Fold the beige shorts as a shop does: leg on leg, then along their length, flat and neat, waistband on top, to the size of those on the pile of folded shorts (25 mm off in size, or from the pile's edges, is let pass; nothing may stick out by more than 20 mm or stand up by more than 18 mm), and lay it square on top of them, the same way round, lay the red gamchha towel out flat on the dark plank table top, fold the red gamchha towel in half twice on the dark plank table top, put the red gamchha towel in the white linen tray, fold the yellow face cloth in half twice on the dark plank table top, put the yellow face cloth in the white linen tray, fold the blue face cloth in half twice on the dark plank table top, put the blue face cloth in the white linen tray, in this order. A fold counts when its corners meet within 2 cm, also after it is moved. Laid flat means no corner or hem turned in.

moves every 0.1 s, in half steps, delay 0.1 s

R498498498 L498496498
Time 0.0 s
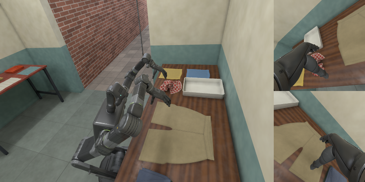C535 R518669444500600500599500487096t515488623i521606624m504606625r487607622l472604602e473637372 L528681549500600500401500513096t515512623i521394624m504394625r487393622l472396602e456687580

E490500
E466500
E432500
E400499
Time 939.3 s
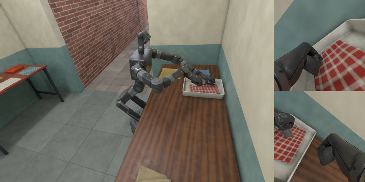C535 R615704533520598506595482473000t521544580i517548625m506544574r490540566l478538559e518661488 L666738573538591486413540528000t521456580i518452624m506456574r490460566l478461559e589688655

R564516515507502483500 L499494503494504500500
R564514515505500484500 L499496503494502502500
R564514515505500484500e538522528 L499496504494502502500
R566516515505500482500e536522528 L497496503492502502500
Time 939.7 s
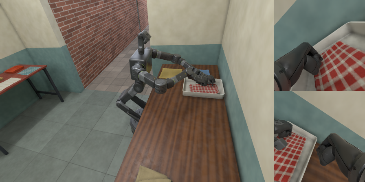C535 R628707536531595510592473471000t521544580i517548625m506544574r490540566l478538559e524666492 L667738573537591482413541529000t521456580i518452624m506456574r490460566l478461559e589689657

R567518512503498484500 L497496503493504504500
R567520512503498484500 L497496503493504504500
R567518512503496484500 L499496503493504504500
R567522512503496484500 L497496503490504503500
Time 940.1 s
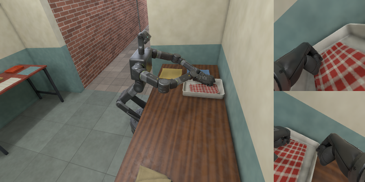C535 R642711538540591513589465471000t521544580i517548625m506544574r490540566l478538559e531671498 L666737573534591477413540529000t521456580i518452624m506456574r490460566l478461559e589689659

R565522513504496486500 L497496503491504505500
R561526514504498486500 L497496503491504505500
R559528515504498486500 L499496503491504505500
R555530516503496489500 L497498503489504506500
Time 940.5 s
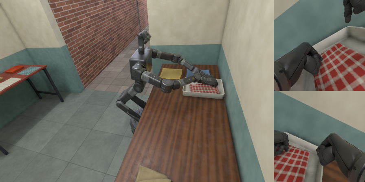C535 R656716541548586517586457472000t521544580i517548625m506544574r490540566l478538559e538677506 L666737573531590470412539529000t521456580i518452624m506456574r490460566l478461559e589689661

R550532518503496491500 L497498503489504506500
R543534518503498491500 L496500501489506506500
R537544518501498491500 L496500501490506507500
R535552518502498493500 L496502501488506510500
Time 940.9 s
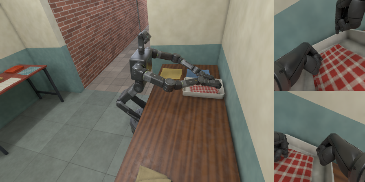C535 R666723544553583520584453473000t521544580i517548625m506544574r490540566l478538559e544683516 L665737573526589463412538529000t521456580i518452624m506456574r490460566l478461559e589690664

R529552520502498493500 L499500503488506508500
R522544516 L498500501489504506500
R512528511 L496498501493502504500
R503512503
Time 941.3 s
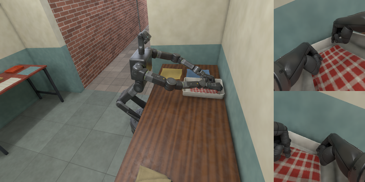C535 R672734547555581521583450474000t521544580i517548625m506544574r490540566l478538559e549690529 L665738573520587456411535529000t521456580i518452624m506456574r490460566l478461559e589690665

R498500501
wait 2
L498498501
hold
L497498499
R496496499
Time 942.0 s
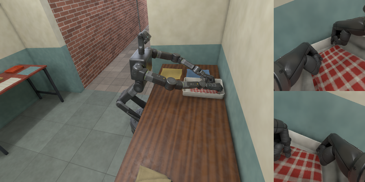C535 R672734548555581521583450474000t521544580i517548625m506544574r490540566l478538559e550690532 L665738573519587455411535529000t521456580i518452624m506456574r490460566l478461559e589690665

hold
hold
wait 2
R496500499
R496502499
